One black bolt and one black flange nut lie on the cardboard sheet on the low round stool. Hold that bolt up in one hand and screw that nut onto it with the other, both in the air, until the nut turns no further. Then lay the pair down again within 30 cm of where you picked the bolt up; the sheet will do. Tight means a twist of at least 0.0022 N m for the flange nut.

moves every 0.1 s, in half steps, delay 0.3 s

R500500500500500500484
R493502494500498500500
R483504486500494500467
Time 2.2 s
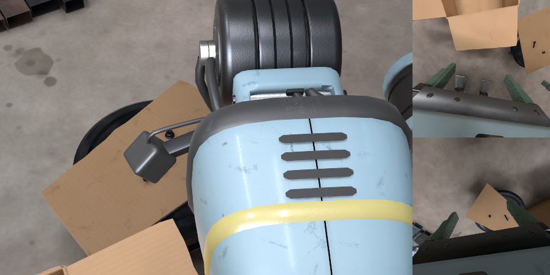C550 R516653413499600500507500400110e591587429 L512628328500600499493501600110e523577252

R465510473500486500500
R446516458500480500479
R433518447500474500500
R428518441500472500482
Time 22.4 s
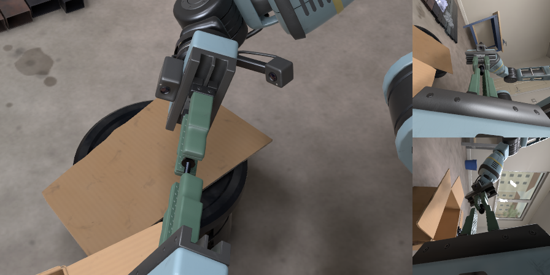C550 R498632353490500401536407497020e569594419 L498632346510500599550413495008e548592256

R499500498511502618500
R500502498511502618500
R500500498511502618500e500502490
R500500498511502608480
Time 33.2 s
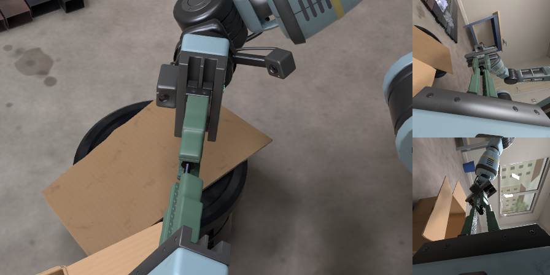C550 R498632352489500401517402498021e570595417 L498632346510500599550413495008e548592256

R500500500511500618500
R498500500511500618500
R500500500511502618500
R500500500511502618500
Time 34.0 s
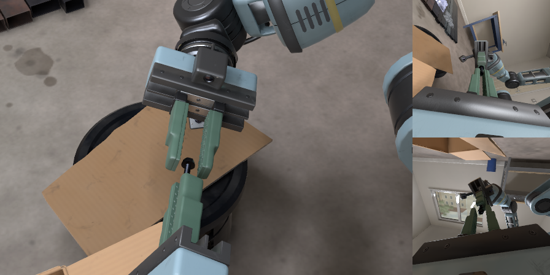C550 R498632352490500401595528490021e571596409 L498632346510500599550413495008e548592256

R500500500489498382500
R500500500489498382500
R500500500489500382500
R500500500489498384500
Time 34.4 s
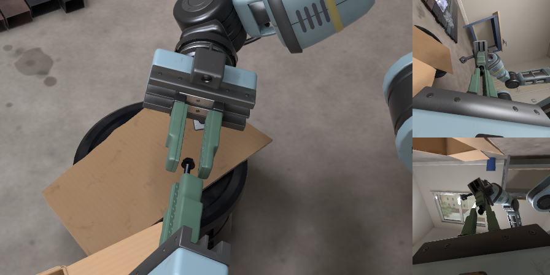C550 R498632352489500401599511490021e571596410 L498632346510500599550413495008e548591256

R500500500489498384500
R500500500489498382500e494496523
R502500500489498382500
R500500500489498382500
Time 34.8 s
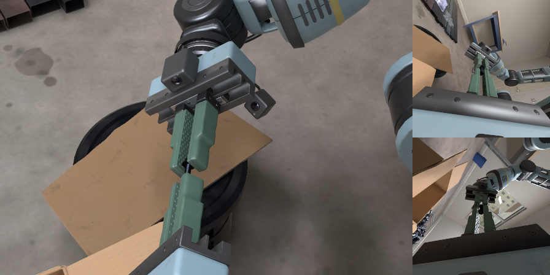C550 R498632352490500401571430493011e570595414 L498632346511500599550413495008e548591256

R500500500489500382500
R500500500489500382500
R500500500489498382500e488492526
R500500500489498382500
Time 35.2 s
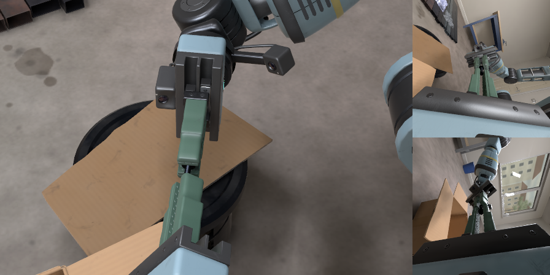C550 R498632352490500401490401501011e569595418 L498632346510500599550413495008e548592256

R500500500489498382500
R500500500489498382500
R500500500489498382500e483488527
R500500500489500382500
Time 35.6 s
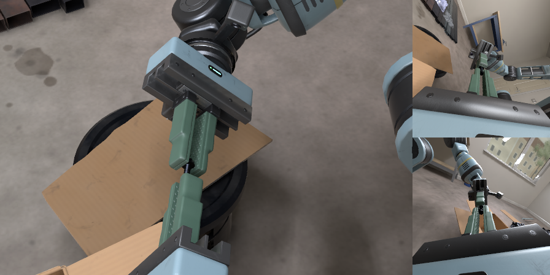C550 R498632351489500401416446509011e567593423 L498632346510500599550413495008e548592256

R500500500489498384500
R500500500489498384500
R500500500489498382500e479486526
R500500500489498382500
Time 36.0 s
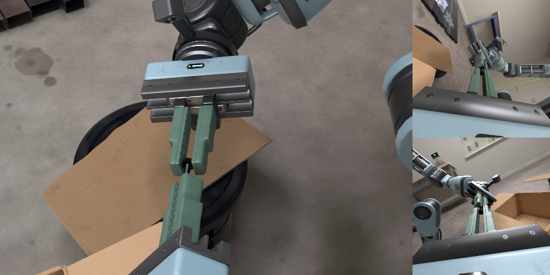C550 R498632351489500401406532510011e564591428 L498632346510500599550413495008e548592256

R500500500490498390500
R500500500494500433500
R500500500497500477500
hold
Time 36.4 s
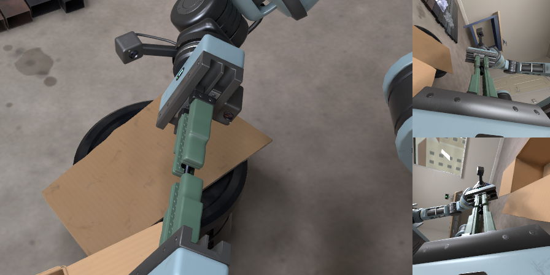C550 R498632351490500401466594504011e560588433 L498632346510500599550413495008e548592256

hold
R500500500505500548510
R500500500509500599500
R500500500511502616500e519510482
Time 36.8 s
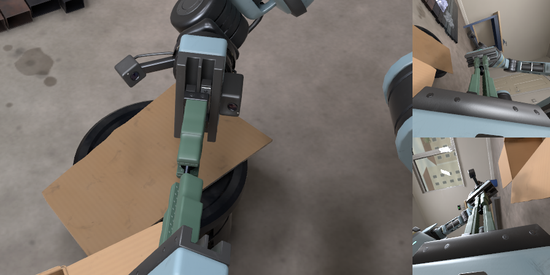C550 R498632351490500401496600500011e558588435 L498632346510500599550413495008e548592256

R502500500511502616500
R500500500511500618500
R500500500511500618500
R500500500511502618500
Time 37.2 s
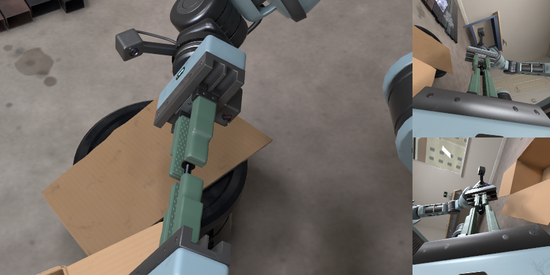C550 R498632352490500401442581506021e561589432 L498632346510500599550413495008e548591256

R502500500511502618500
R500500500511500618500e511508480
R500500498511500618500
R500500498511502618500
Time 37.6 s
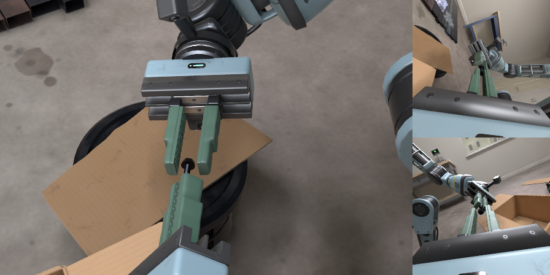C550 R498632352489500401401505511021e565592426 L498632346510500599550413495008e548591256

R500500500511502618500
R500500500511500616500
R500500500511500616500
R500500500511502618500e506504485
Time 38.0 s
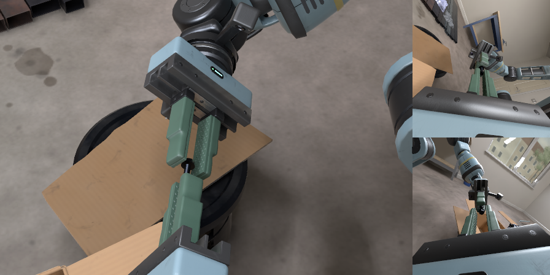C550 R498632351489500401435425507021e568594421 L498632346510500599550413495008e548592256

R500500500511502618500
R500500500512502618500
R500500500511502618500
R500500498511500618500
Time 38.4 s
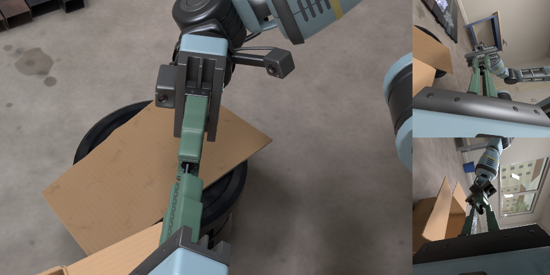C550 R498632352490500401517402499021e570595417 L498632346510500599550413495008e548592256

R500500500511500618500
R500500500511502618500
R500500500511502616500
R500500498511502616500
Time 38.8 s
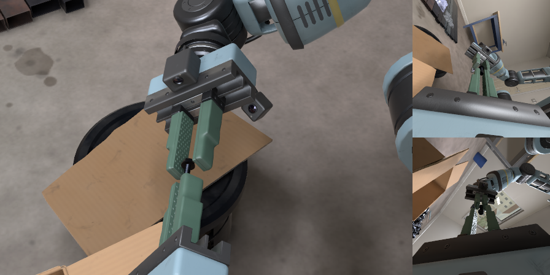C550 R498632352490500401587452491021e571596412 L498632346510500599550413495008e548592256

R498500500510502603479
R500500500502500519500
R500500500494498431500e498498516
R500500500490498390500
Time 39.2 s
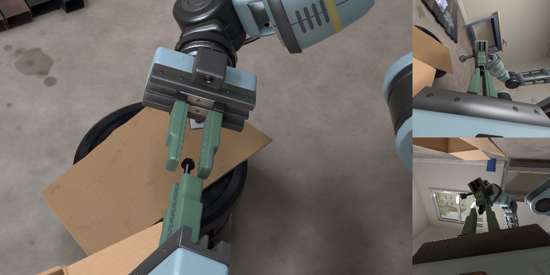C550 R498632352490500401596528490021e571596409 L498632346510500599550413495008e548592256

R500500500489500382500
R500500500489500382500
R500500500489498382500
R500500500489498382500
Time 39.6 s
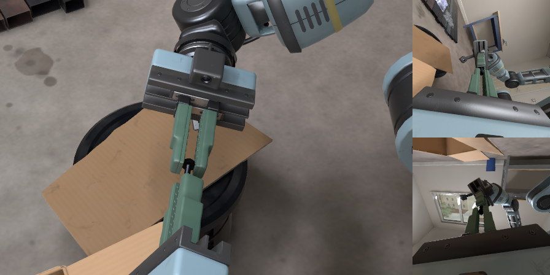C550 R498632351490500400597523490011e571596410 L498632346511500599550413495008e548592256

R500500500489498382500e492494523
R500500500489498382500
R500500500489498382500
R500500500489500382500
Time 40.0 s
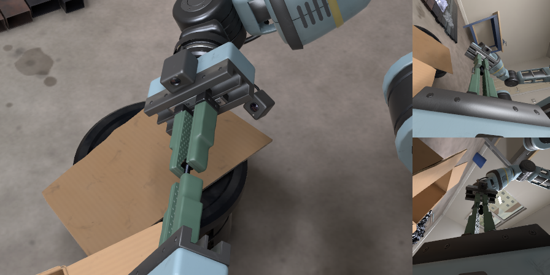C550 R498632351490500401571430493011e571596413 L498632346510500599550413495008e548592256

R500500500489500382500
R500500500488498382500e490492526
R500500500489498382500
R500500500489498382500
